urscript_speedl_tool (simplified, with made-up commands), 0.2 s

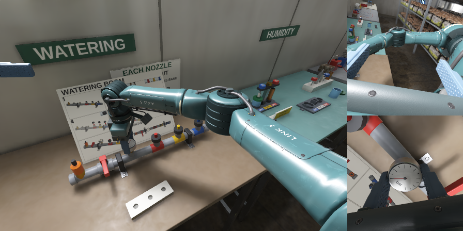R -161 437 405, 1 100 0, 0 0 -100, 49. L -228 100 193, 98 7 20, 20 0 -98, 110. Base. Camera 549, 0 60 80, 100 0 0

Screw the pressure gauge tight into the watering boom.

right: speedl(in_tool([0.000, 0.000, 0.000, 0.00, 0.00, 0.05]), a=5)
right: rq_move(149)
left: speedl(in_tool([0.000, 0.000, 0.000, 0.00, 0.00, 0.00]), a=5)
left: rq_move(0)
set_base([0.000, 0.000, 0.00])
